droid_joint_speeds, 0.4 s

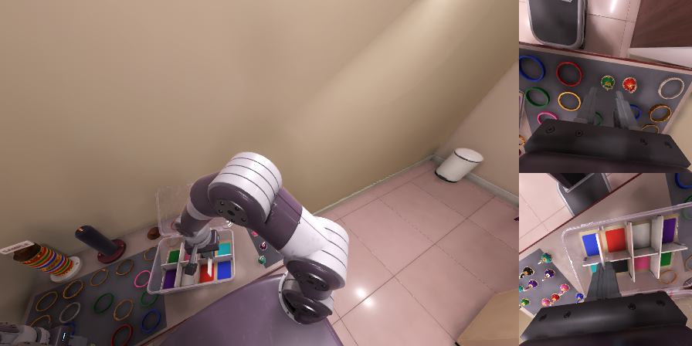R joints -40 8 31 109 -1 33 58, 307 18 984, 0 -1 -100, 30 95 -1, 2. L joints 52 23 20 121 0 18 -53, 247 430 927, -1 -1 -100, 3 100 -1, 31. Torso joints 736. Base. Camera 15 -34 1615, 64 -32 -70, -44 -90 0

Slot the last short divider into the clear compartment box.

[0.02, 0.15, 0.13, -0.03, 0.03, -0.28, -0.05, 1.00, 0.00, 0.00, 0.00, 0.00, 0.00, 0.00, 0.00, 0.68, 0.000, 0.000, 0.000, 0.000]
